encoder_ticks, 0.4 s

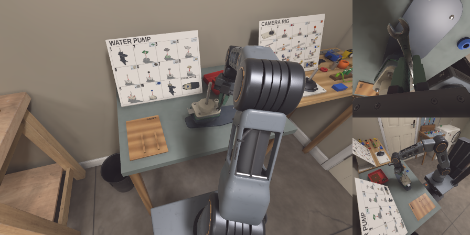R joints 24 26 89 3 72 -161, 488 -182 94, -10 11 -99, -70 -71 -1, 10. Torso joints 424. Base. Head -14 49. Camera 16 147 590, 64 -16 -75, -25 -97 0
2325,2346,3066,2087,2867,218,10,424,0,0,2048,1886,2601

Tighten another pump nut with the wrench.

2372,2297,3139,2118,2817,492,0,424,0,0,2048,1886,2601
